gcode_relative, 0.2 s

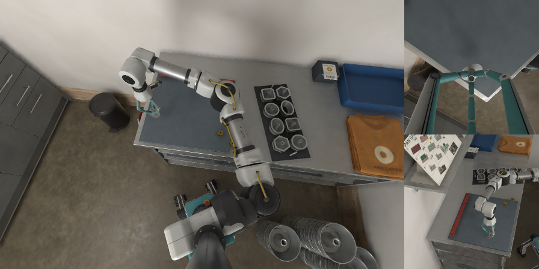R 632 44 104, 0 0 -100, -93 37 0, 14, tips 0 -13 199, 11 7 200, -12 7 199. Base. Camera 120 -24 913, 33 -14 -93, -38 -92 0

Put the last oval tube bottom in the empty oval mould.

G91 G1 X-13.6 Y-42.2 Z7.4 A-0.2 B0.0 C-3.2 S0.3
